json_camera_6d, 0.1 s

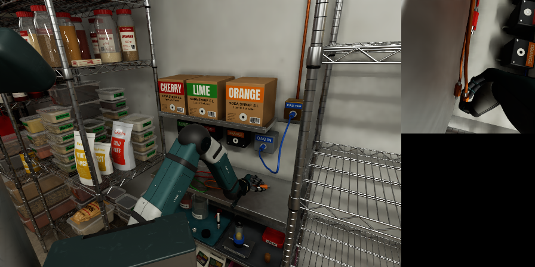R 296 258 1063, 88 36 31, -7 -54 84, 15, tips 14 32 124, 24 62 126, 6 62 124. Base. Camera 1513, -4 -93 -37
{"arm": {"position": [0.296, 0.258, 1.063], "rotation": [-0.467, 0.759, 0.454, -0.072, -0.544, 0.836], "gripper": 0.015, "thumb": [0.014, 0.032, 0.124], "index": [0.024, 0.062, 0.126], "middle": [0.006, 0.062, 0.124]}, "base": [0.000, 0.000, 0.000]}

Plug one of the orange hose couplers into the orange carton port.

{"arm": {"position": [0.279, 0.253, 1.063], "rotation": [-0.467, 0.769, 0.437, -0.098, -0.536, 0.839], "gripper": 0.000, "thumb": [0.016, 0.043, 0.120], "index": [0.023, 0.055, 0.123], "middle": [0.006, 0.059, 0.123]}, "base": [0.000, 0.000, 0.000]}
